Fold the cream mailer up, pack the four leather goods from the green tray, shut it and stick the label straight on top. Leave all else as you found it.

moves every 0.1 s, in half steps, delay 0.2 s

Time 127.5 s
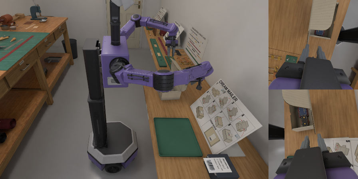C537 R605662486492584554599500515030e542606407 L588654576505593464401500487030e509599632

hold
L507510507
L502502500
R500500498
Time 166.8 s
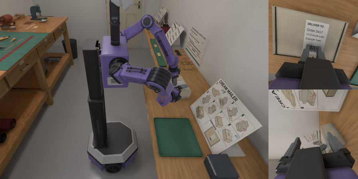C537 R599677483578515561483598497094e536602403 L594693531526596503514500401028e532583567

hold
hold
hold
R504500500
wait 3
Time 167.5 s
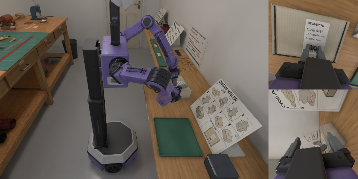C537 R599677483578515561483598497094e536602403 L594693531526596504514500401028e532583567

hold
L499470510500500502514
L495434526500500502525e478466548
L493416558500500504500
L484424591500500504510
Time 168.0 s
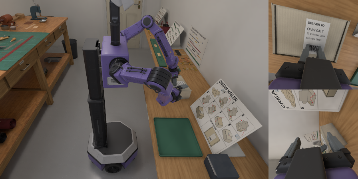C537 R600677483578515561482598497094e536602403 L594692531526597504514500401045e532583567

L479442614499500506500
L479452626499500506510
L479456628499500508500e451480607
L479458628499500508511e449488607
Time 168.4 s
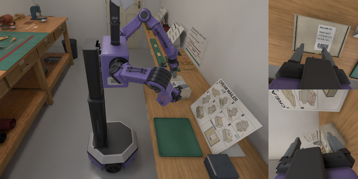C537 R600677483578515561483598497094e536602403 L592680545524597503514500401073e526576580

L477458630e446494605
L477458630499500506510e440498598
L477458630499500506500e439502592
L478462624499500508500e440506582
